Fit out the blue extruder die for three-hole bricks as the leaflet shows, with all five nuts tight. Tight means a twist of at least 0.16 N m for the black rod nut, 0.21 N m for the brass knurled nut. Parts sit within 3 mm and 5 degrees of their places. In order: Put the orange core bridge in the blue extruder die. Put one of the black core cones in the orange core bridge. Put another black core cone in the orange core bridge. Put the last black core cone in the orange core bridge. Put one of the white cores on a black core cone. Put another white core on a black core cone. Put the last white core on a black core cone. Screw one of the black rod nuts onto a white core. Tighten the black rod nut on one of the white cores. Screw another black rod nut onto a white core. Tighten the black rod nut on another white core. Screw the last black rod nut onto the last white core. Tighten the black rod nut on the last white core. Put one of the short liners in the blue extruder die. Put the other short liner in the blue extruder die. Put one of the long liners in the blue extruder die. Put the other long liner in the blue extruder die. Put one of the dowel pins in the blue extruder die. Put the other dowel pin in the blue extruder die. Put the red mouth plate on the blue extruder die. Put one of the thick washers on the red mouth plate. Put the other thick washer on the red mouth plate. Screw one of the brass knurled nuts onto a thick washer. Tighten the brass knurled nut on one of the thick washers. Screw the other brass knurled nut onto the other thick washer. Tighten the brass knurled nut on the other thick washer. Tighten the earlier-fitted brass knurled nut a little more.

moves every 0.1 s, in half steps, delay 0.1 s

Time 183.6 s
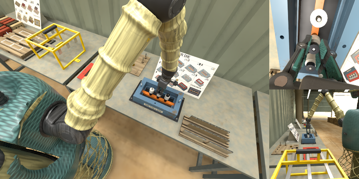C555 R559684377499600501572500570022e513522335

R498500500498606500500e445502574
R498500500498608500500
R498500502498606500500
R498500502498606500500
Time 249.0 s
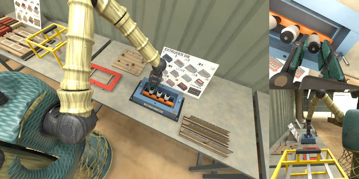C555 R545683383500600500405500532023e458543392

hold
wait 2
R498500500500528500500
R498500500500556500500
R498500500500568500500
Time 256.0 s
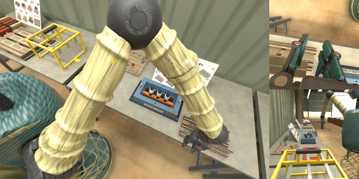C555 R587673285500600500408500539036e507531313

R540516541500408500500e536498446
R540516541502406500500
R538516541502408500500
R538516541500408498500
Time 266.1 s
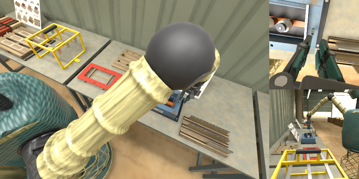C555 R596670350500600500577500436021e524535292

R564516409500554500500
R563516407498556500500
R563514407498556500500
R562514411500554498504
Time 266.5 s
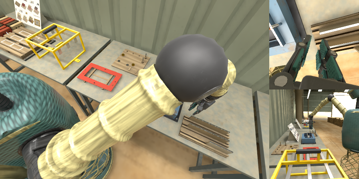C555 R610673330499600500544501410023e529538288

R562516409500554498500
R563518407498556500503
R562516409498554500500
R562516411498554500500
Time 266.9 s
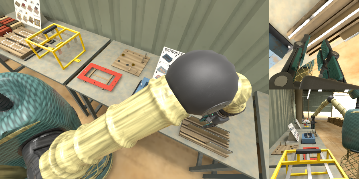C555 R624677310499600501504501400030e535543284

R560516410498554498500
R559514414498552498503
R551512425500544500500
R539508443500534500500
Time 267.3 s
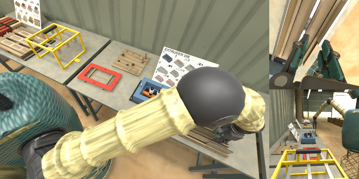C555 R636680292499600500467500406033e541550280

R527506459498524498500
R515502479498514498500
hold
R500498500
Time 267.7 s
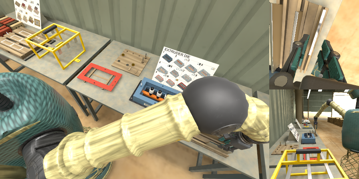C555 R641681286500600500456500410033e543552279

hold
hold
R502508498
R509518496
R512536492
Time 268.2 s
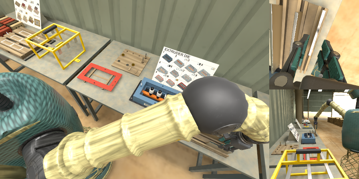C555 R641683286500600500456500410033e545554279

R512548492
R507544495
R502534500
R497520503
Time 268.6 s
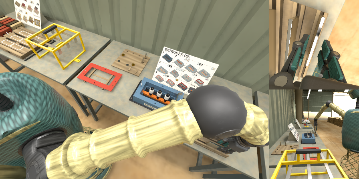C555 R643692284500600500456500410033e549560279

R496512501
hold
hold
R500498502
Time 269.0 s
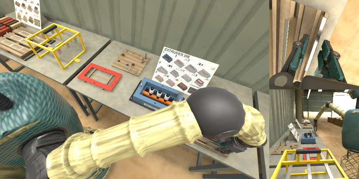C555 R643694285500600500456500410033e549561279

R500498502500500500467
hold
hold
hold
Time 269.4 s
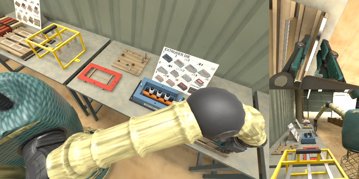C555 R643694285500600500456500410008e549561279

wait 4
R498490500
R498482500
R500474502
R498470502
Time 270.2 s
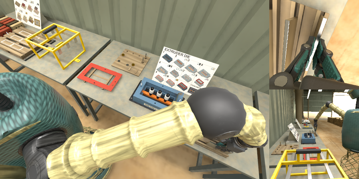C555 R643693284500600500456500410008e548560279

R498462502
R498454502
R498430502
R495410503
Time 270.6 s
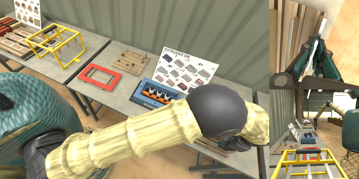C555 R643685285500600500456500410008e545555279

R483396515500494500500
R467400530500488500500
R446426552498478498500
R426456568498472500500
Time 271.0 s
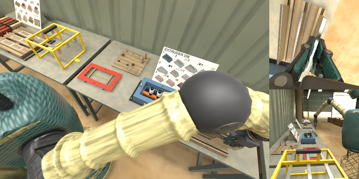C555 R639666289500600500462500408008e535542280

R416476578500468500500e448450516
R416484578500468500500e452456512
R414486578500466500500
R414488578500466500500
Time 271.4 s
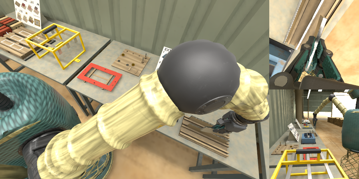C555 R622662305501600500485500401008e524532284

R414488580500466498500
R416488578500466498500
R414490578500468500500
R416490578500468500500
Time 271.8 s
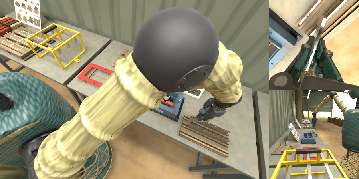C555 R606661320503600500507500400008e516527287

R416492578500466500500
R416492578502466500500
R414494578502468500500
R416494576502468500500
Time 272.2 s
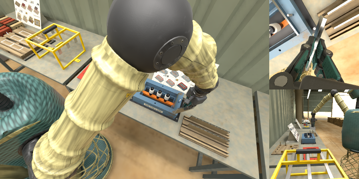C555 R585660339503600501534500406008e505521293

R416492576500466500500
R416492578500466500500
R416494578502468498500
R416494578502468498500
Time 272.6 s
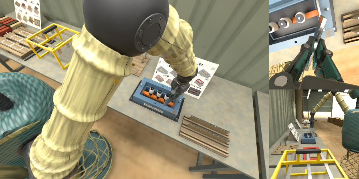C555 R568659356504600502556500417008e498518298

R416494576502466500500
R416492578502466500500
R416494578502468500500
R416496576502468500500
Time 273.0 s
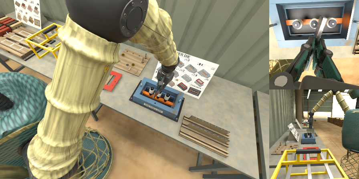C555 R550659372504600504575500434008e491517304

R419498573502468500500
R426504568502470500500
R446526552502478500500
R469548530502488500500
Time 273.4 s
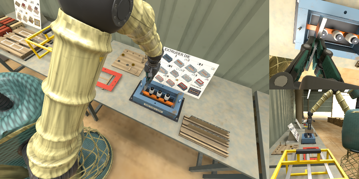C555 R533660387503600506588500453008e488519311

R487556514500494500500
R498550502
R498532498
R498516498
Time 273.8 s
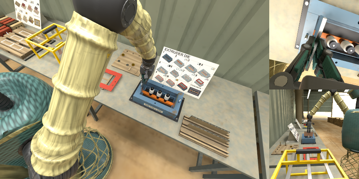C555 R531672390503600506590500456008e491524317

R500504500
R500498500
hold
hold
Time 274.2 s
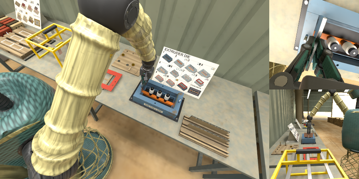C555 R531674390503600506590500456008e491525318

hold
hold
R498496498
hold
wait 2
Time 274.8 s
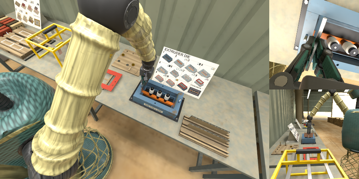C555 R530674390503600506590500456008e491525318

R502500502
R502506502
R500508500
R498506500
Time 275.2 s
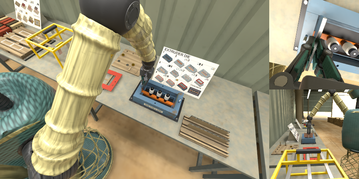C555 R531675390503600506590500456008e492525319

R498504500
R498504498
R497502495
R496498491
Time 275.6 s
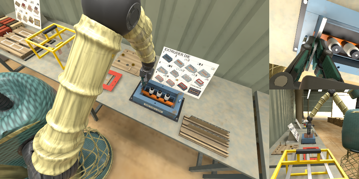C555 R531677390503600506590500456008e492526320

R497498495498502502500
R500500500493502503500
R500504502491500504500
R500506502491500504500
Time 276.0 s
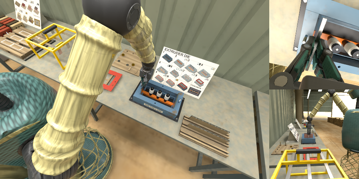C555 R531678390501600503590500456008e493527321

R497512503
R495518503
R495526503
R498528502
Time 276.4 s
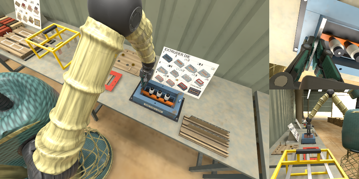C555 R530682391500600500590500455008e494530325

R500530502
R498528500
R498520500
R498512500
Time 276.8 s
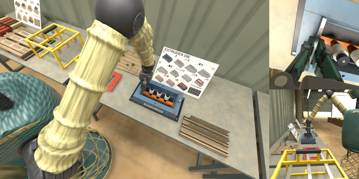C555 R530689391500600500590500456008e496534328

R498504500
R498500500
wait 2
R498504500502500500510
hold
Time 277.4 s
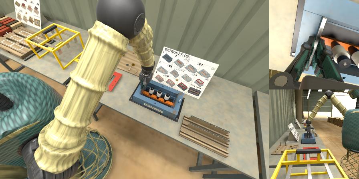C555 R530690391500600500590500456010e496535329

hold
R500498500
R500490500
R500478500
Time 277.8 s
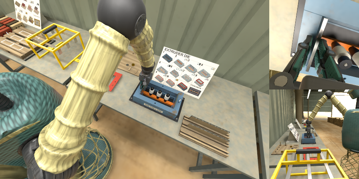C555 R530689391500600501590500456018e496534328

R500456500
R500430500
R508416493500506500500e484460452
R524420483498512500500
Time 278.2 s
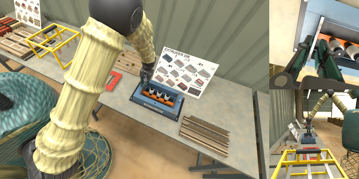C555 R531676390500600501589500454018e493527321

R548444467498522502503
R571474454500534502500
R585496444500540500503
R588504441500542500500
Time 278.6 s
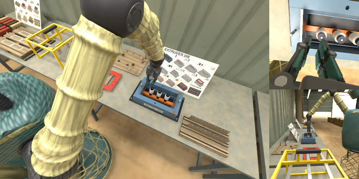C555 R545669381500600500577501436022e495524314

R586506441500542500500
R586508441500542500500
R588508443498542498504
R588506441498542498500
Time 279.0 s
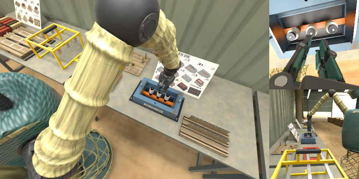C555 R561670370499600501556501417024e501526311

R586506441498542500500
R586506441500542500500
R588508441500542498503
R588508443498542498500
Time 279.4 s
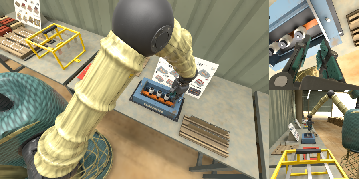C555 R582672356499600501524501403029e510531308

R586510443498542498500
R586510443500542498500
R586514441500542500503
R586514441500542500500
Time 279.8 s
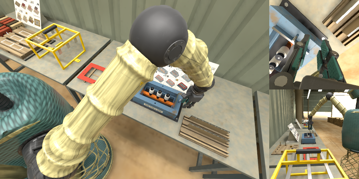C555 R601674343499600501492501400032e519537307

R583518444498540498500
R578516449498538498500
R567514455498534498500
R553512464500526498500
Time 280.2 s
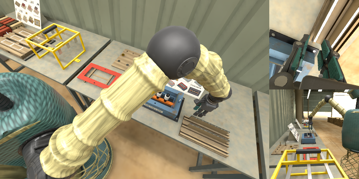C555 R618678332500600500464500407032e527545306

R536508475500518498503
R519504486500510500500
R509500494
hold
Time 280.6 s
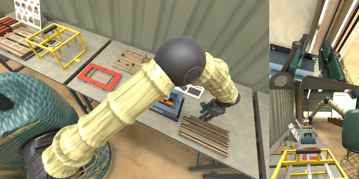C555 R624679328499600500456500410035e531548305

hold
hold
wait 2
R514504493
R532510484500502498500
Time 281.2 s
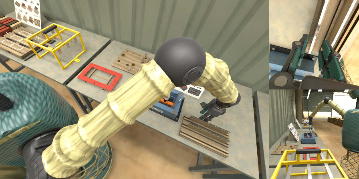C555 R625679327500600500456500410035e532549305

R555522473
R571528466500500500500
R571532466
R557534471
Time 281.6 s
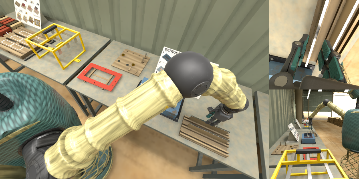C555 R638685321500600500456500410035e541559301

R532538484
R509540496
R500530502
R498518502
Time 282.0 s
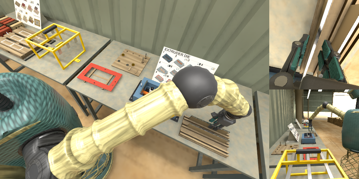C555 R643693318500600500456500410035e546566300

hold
hold
hold
R498500502500500500465
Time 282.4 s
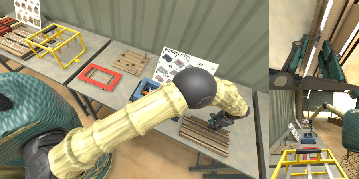C555 R643694318500600500456500410035e546566300

hold
hold
hold
hold
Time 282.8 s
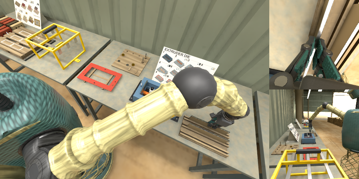C555 R643694318500600500456500410008e546566300

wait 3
R500490500
R500482500
R500474500
R498466502
R496462501500500500500
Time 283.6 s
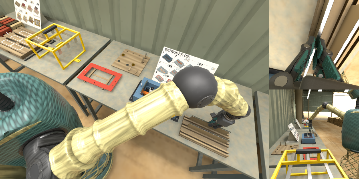C555 R643692318500600500456500410008e545565300

R498450502
R498432502
R495414503
R488398508
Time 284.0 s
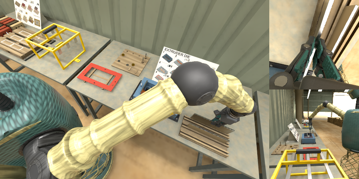C555 R643680319500600500456500410008e541558299

R478394518
R459410538
R441436557
R426460570
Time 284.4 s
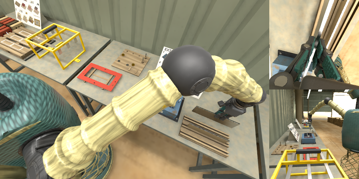C555 R635663326501600500456500410008e531547302

R421474575500500500500
R418482577
R419484575500500500500
R419486573
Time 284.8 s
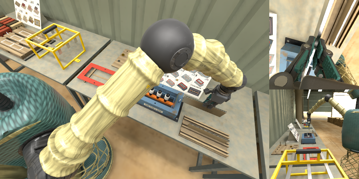C555 R618660342502600500456501410008e519540311

R421488573
R418488577
R421490575498498500500
R421488575
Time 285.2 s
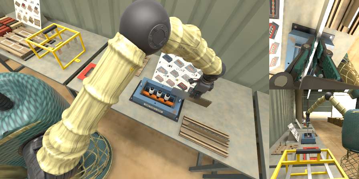C555 R602660358502600499456500410008e506536321

R419490575
R419490573
R421490573
R421488573500500500500
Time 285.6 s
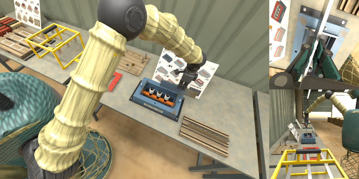C555 R587659372503600499456500410008e496534328

R423492572e462492516
R434508560e489494502
R452522543e509500494
R475532523e521508496
